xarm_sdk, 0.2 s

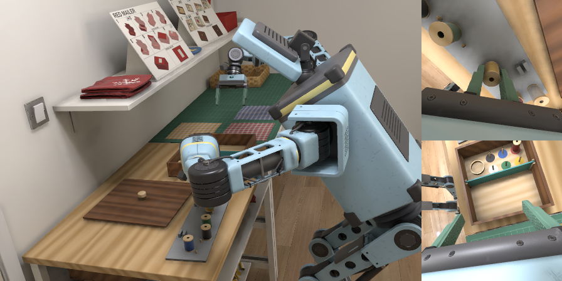R 529 -278 212, -2 56 -83, 100 4 0, 110. L 419 259 44, 0 -1 -100, 76 -65 0, 28. Base. Camera -145 1347 749, 41 -84 -37, -91 -39 -11
right.set_servo_cartesian([529.0, -277.8, 212.2, 179.8, -34.1, 92.3])
right.set_gripper_position(850)
left.set_servo_cartesian([418.7, 258.8, 43.7, 179.8, 0.3, 49.7])
left.set_gripper_position(218)
base.move(0.0, 0.0, 0.0)

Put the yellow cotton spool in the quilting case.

right.set_servo_cartesian([528.8, -277.7, 212.0, 179.8, -34.1, 92.3])
left.set_servo_cartesian([418.7, 258.8, 54.7, 179.8, 0.3, 49.7])
left.set_gripper_position(173)
